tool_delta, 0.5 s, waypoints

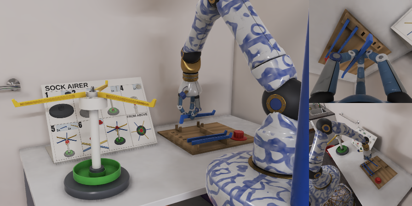R 139 325 1206, 2 99 16, -59 -12 80, 2, tips 0 -14 146, 6 4 144, -5 4 145. Base. Camera 1217, 0 22 98, 100 1 0

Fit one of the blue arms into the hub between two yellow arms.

R601507386471510451518t500524486i476485479m526484477 B500500500
